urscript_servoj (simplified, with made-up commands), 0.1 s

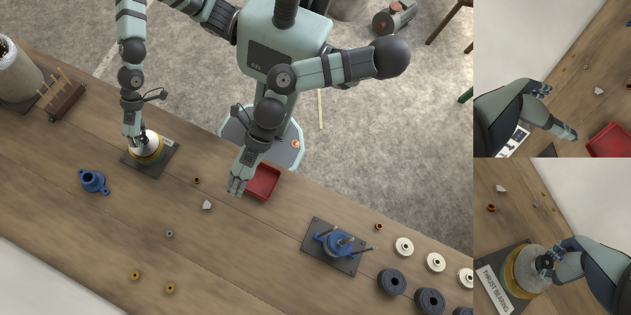R joints 152 41 23 113 29 -6 -41, 519 -243 115, 0 1 -100, 96 29 0, 24, tips 13 21 104, 20 58 106, 5 57 105, -9 35 48. L joints 153 18 52 101 57 -19 -10, 519 102 244, 0 0 -100, -100 0 0, 81, tips 13 10 103, 18 -89 104, 3 -89 105, -11 -90 102. Torso joints 657. Base. Camera 765 198 994, -35 -16 -92, -47 88 3
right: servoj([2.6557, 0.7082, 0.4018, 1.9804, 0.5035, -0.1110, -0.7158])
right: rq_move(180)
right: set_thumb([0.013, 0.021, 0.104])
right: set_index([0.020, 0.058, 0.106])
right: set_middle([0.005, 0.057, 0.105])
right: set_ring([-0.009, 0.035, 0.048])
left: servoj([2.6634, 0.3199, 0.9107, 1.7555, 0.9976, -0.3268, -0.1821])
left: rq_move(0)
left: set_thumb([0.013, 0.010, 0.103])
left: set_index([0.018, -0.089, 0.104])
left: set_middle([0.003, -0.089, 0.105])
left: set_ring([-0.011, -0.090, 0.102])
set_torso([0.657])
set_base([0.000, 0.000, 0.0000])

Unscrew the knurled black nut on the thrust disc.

right: servoj([2.5963, 0.7750, 0.3828, 1.8150, 0.3396, -0.4637, -1.2374])
right: rq_move(229)
right: set_thumb([0.013, 0.027, 0.103])
right: set_index([0.020, 0.053, 0.105])
right: set_middle([0.005, 0.054, 0.104])
right: set_ring([-0.009, 0.035, 0.049])
left: servoj([2.6657, 0.3213, 0.9104, 1.7550, 0.9986, -0.3287, -0.1839])
set_torso([0.656])
set_base([0.000, 0.000, -0.0003])
